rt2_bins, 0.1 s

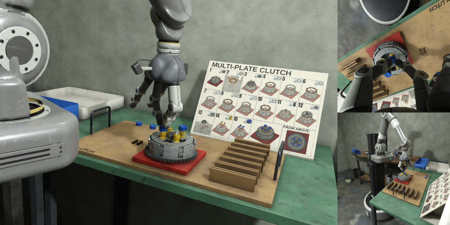R 465 52 132, 0 0 -100, 15 99 0, 6, tips 0 -16 176, 30 124 157, 0 13 178, -30 122 159. Camera -69 -545 360, 66 71 -25, 74 -66 7

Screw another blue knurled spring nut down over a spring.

0 128 128 128 128 128 168 243 128 128 128 128 128 128 128 128 128 128 128 128
